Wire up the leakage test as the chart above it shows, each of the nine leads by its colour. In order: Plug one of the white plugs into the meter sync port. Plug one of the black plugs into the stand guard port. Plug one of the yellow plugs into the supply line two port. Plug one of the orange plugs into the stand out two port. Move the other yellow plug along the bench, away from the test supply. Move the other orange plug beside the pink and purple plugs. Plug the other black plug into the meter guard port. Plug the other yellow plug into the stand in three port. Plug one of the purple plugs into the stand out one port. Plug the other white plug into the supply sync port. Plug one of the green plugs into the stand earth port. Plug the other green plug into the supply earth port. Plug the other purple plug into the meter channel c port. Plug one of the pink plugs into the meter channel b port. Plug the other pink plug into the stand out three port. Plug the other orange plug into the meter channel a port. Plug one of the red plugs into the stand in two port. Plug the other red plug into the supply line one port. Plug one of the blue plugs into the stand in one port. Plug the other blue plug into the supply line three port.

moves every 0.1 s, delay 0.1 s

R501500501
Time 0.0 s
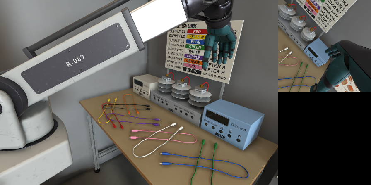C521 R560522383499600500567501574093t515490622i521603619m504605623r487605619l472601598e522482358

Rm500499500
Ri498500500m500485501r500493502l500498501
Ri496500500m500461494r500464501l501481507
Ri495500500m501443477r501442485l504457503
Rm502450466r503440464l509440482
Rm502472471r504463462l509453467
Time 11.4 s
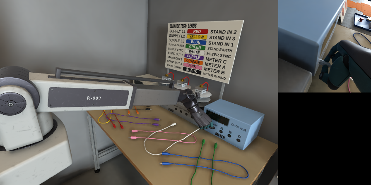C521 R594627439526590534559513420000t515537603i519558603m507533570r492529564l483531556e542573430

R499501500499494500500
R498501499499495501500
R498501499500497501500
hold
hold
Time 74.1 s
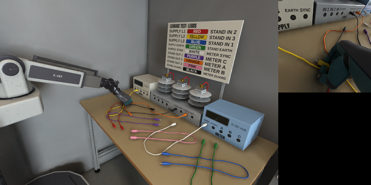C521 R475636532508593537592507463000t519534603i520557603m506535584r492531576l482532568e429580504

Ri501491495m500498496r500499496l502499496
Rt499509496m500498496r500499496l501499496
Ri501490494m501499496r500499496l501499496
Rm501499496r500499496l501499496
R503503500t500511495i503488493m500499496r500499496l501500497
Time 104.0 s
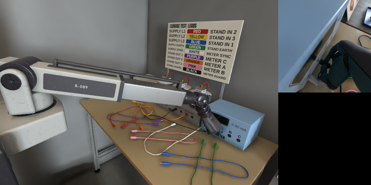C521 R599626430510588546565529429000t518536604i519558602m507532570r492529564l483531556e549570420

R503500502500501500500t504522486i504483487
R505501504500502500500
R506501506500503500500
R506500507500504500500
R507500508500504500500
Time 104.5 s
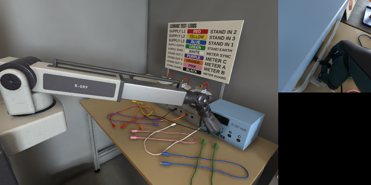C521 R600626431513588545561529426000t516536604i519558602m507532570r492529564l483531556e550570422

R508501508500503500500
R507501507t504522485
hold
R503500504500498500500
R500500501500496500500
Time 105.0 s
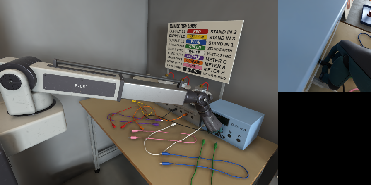C521 R601626432514588546559529425000t514537604i519558602m507532570r492529564l483531556e551570423

R499500499499495500500
R498500499499495500500
R498500499
hold
hold
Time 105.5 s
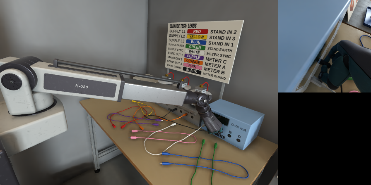C521 R600626431512588546564529429000t517537604i519558602m507532570r492529564l483531556e550570421

R500500501t502515491i502488493
R500500501500501500500t500504498i500497498r500500499
R500500501t500499500i499500500r500500499
Ri499500500r499500500
Rt500499500i500500499r499500500
R500498500t500499500i500501500r500501500
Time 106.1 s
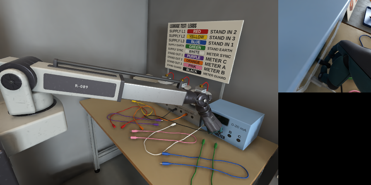C521 R600626431512588546563529428000t517535605i519560603m507532570r492529564l483531556e550570421

R497489498500499500500t500497499i500502500r500500499
R491479496t500497499i500502500r500500499
R477475494500496500500m500500503r500500502l500500502
R464478497500493499500i500501501m500502508r500500503l500499505
R457487516499487499500t501500500m500502509r499501510l500501507
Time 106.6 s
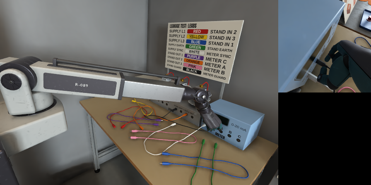C521 R593618429510588546566529431001t517532604i519562603m507532572r492529565l482531557e541561418

R455495538498480499500m500500508r499501508l500501510
R456500550498476498500m499502508
R457500553498474498500i499500501m499502507r500501503l500502504
R457500553499473497500m500501503r500501503l500501502
R457501552499473497500m500501502l500501502
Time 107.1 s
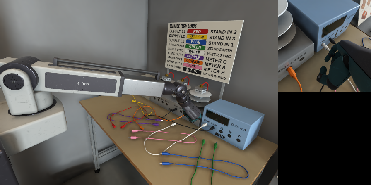C521 R571616447498589545587524456002t517532604i519563604m506535584r491530575l482531567e523560427

R458501553499473497500l500500503
R458500554500473498500
R458500553500473498500m500501501
R458500553500472497500
R458500553501472497500
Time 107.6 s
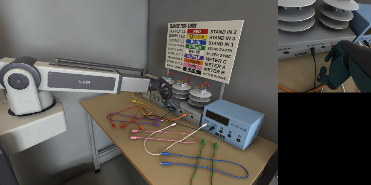C521 R547616475482591538598518503003t518532604i518563605m506536586r491531578l482532570e507561441

R458501553502473498500
R458501554502473498500
R458501554502473497500
R458501554502473497500
R458500553502473498500
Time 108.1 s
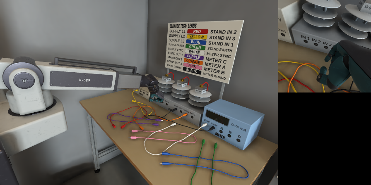C521 R521616505471592525583511555003t518532604i518563605m507536587r491531578l482532570e494562462

R460500550502474499500
R465500546503477499500
R473501536503483499500
R481501525502489500500
R490500513501494500500
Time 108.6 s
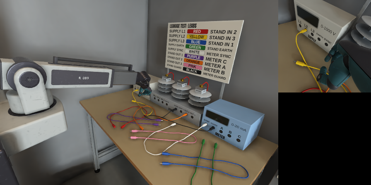C521 R502616527466593515555507583003t518532604i518563605m507536587r491531578l482532570e489563479

R498500505
hold
R501500500500500501500
hold
hold
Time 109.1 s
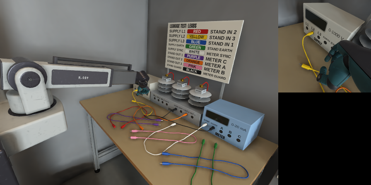C521 R500616530465592515553507585003t518532604i518563605m507536587r491531578l482532570e489563480

hold
hold
hold
R501501499
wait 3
R495505503t500504500i501497499
R488511507t500503499
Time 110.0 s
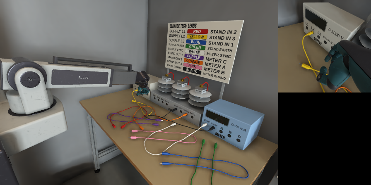C521 R500616530465592515553507585003t518532604i518563605m507536587r491531578l482532570e488564480

R482517511t501508496i502491495m500499497r500499497l501500498
R479521513500501500500t500501500i500499500m499500500r500501500l501501501
R480525512t500502500i500497499m499500500r500500499l501500500
R484525509t499498502i499503502m500501502r500500501l500500502
R491521505t500499501l500500501
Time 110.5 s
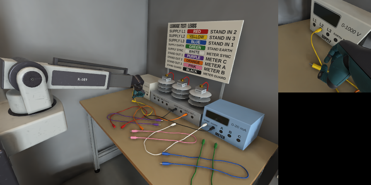C521 R490627535465592515553507584000t518537603i519557603m506536586r491531578l482532570e480574485

R498515501
R500508500
R501502500
hold
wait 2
R501503500t500498500i500502500
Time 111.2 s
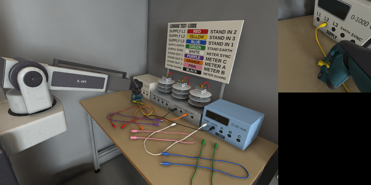C521 R488632536465592515553507584000t518536604i519560604m506537587r491531578l482532570e479577485

R501506500t500495500i499505501
R501506501t500493502i499507501
R501506501t500495501
R502505502t500497499
R503504502t500499499
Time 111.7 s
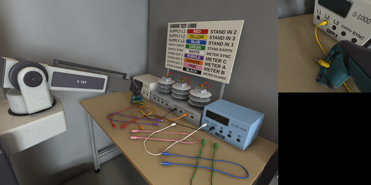C521 R489635536465592515553507584007t518529605i518566605m506537587r491531578l482532570e479580486

R503503503
R502502503
R502502502
hold
R501502501i499503502
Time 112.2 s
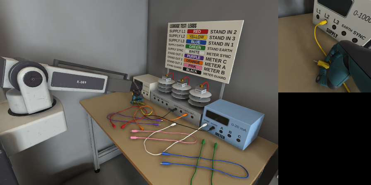C521 R490636538465592515553506584007t518529604i518564604m506537587r491531578l482532570e480580487

hold
Ri499504503
Ri499505503
Rt500502500i500501502
R500503499i500500501
R499504498t500506498i500496499m500499497r500500497l501500499
Rt500509496i501491496m500498496r500499496l502499496
Rt500509496i501491496m500498496r500499496
Rt500498501i499504502m500501502r500500501l500501502
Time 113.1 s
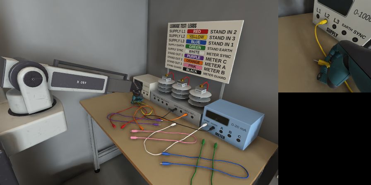C521 R489636537465592515553506584000t518535602i519559602m506535583r492531575l483531567e480581487

Rt500496502i499506503l500501502
Ri499507504l500501502
R500503500t500501500i500499501m500500501l500501502
R500504500t500506498i501494499m500498496r500499496l501500499
R500505500t500510496i501491497l501499496
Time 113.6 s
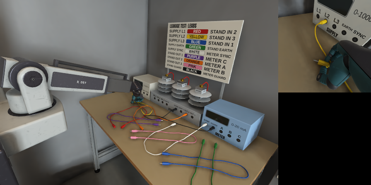C521 R489636537465592515553506584000t518534603i519559602m506536585r492531577l482532569e480581487

Ri501492497m500498496r500499496
Rt500509497m500498496r500499496l501499496
Rt500509497i501492497m500499496r500499496l501500496
Rt500509496m500499496r500499496l501500496
Rt500509496m500499496r500499496l501500496
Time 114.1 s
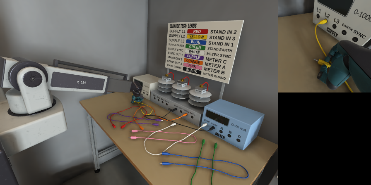C521 R489636537465592515553507584000t518536603i519558603m507533579r492529571l483531562e480581487

Ri502491496m500499496r500499496l501500496
Rm500499496r500499496
Rt500509495m500499496r500500496l500500498
Rt500511495i501490495m500500496
R502495499t501516491i502485491
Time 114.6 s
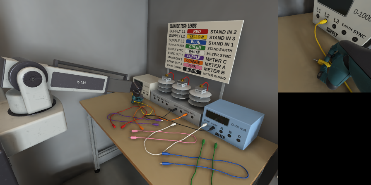C521 R489636537465592515553507584000t519536603i520558603m507532572r492528566l483531557e480581487

R504483498t501518489i503483489r500501497
R506475496500503500500m500500499
R507474494500508500500t501514492i503488492m500500498r500500497
R508477492500514500500t501509495i502492495l500500499
R510479491499520500500l501500500
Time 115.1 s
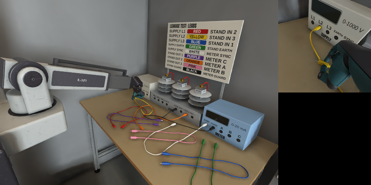C521 R492625535467593519563507578000t518536604i519558603m507532570r492529564l483531556e479571484

R512482489499524501500t501511494i502490494
R514484487499526501500t501513492i502488492
R516488485499527500500t501515491i502486491
R517493484499527500500t502517490i504485490m500500501l500500501
R518497484499526500500t502518488i504483488
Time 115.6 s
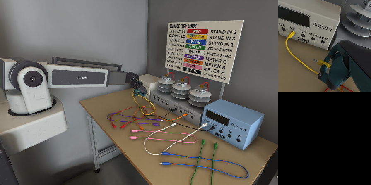C521 R500618528477593530591509540000t518536604i519558603m507532569r492529564l483531556e472564480

R518499484499526501500t503519487
R518500483498527501500
R518501483498527501500
R519502483499527500500
R519502483499527501500
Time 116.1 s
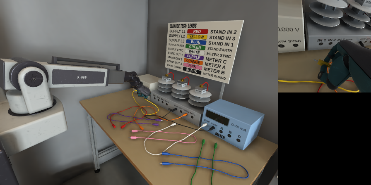C521 R510617519493593537599511492000t518536604i519558603m507532570r492529564l483531556e471563481

R518502483499527501500
R519502483499527501500
R519502483499527501500
R519503484499527501500
R520504485499526502500
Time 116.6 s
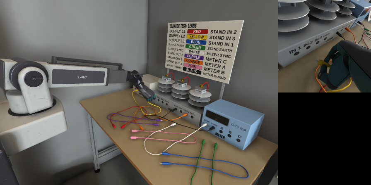C521 R521618510509593536583513446000t518536604i519558603m507532570r492529564l483531556e476563485

R521506486499526502500
R521508489499522501500
R521511493499517501500
R519514499500511501500t502518488
R515515504t501514491i503488492m500500499
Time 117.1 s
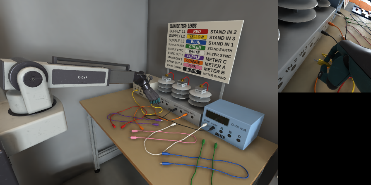C521 R532623505519593531559514420000t518536604i519558603m507532570r492529564l483531556e487567492

R509510504t501509495i502492496l501500500
hold
R501501500i502491495
Rl501500501
hold
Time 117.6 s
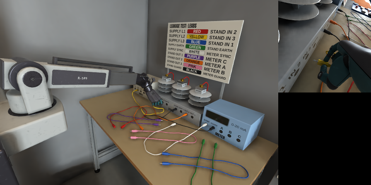C521 R534626506519593530558514420000t518536605i520558604m507532569r492529563l483531556e489570493

R501501501500502499500
R502502502501504498500
R503502503502505497500
R503502502502505498500
R503502502501504499500
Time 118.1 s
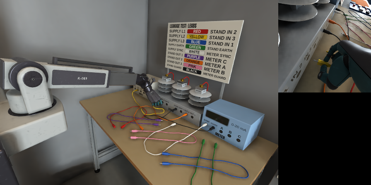C521 R535626507524592531553514417000t518536604i520558604m507532569r492529563l483531556e489571495

R504501502501502499500
R504500503501501499500
R505500503
R505500503
R505500502
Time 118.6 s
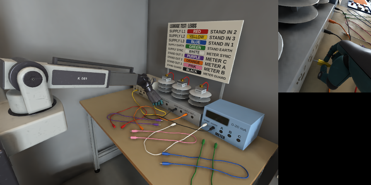C521 R537627509526591531552514415000t518536604i520558604m507532569r492529563l483531556e491572497

R505500503
R505500503
R505500503
R505500503
R504500503t502511494i501489493m500500501
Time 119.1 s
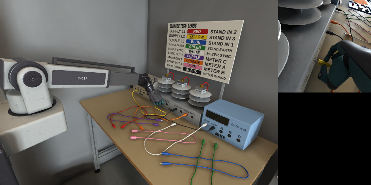C521 R539626510526591531551514415000t517536604i520558604m507532569r492529563l483531556e493572498

Rt503513493i502487492
R502501501t503515491i502486490
Rt503517489i503485489
Rt503520487i504483487
R503500502500501500500t504522485i505481485
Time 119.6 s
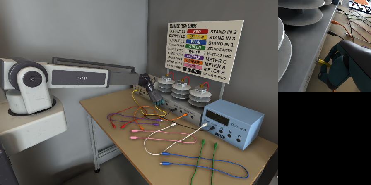C521 R539626511526591531552514416000t518536604i519558603m507532570r492529563l483531556e493572499

R505500503500502500500
R507500505500503500500
R507501506500504500500
R507501506500504500500
R508501507500503501500
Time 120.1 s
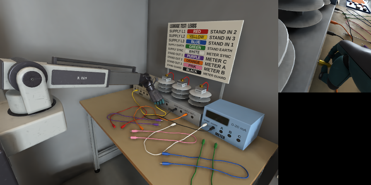C521 R541626512529591530546514413000t516536604i519557602m507532570r492529563l483531556e495572502

Rt506522484i504482487
Rt505521485
R503502502499498500500
R501501500499496500500
R499501499500495500500
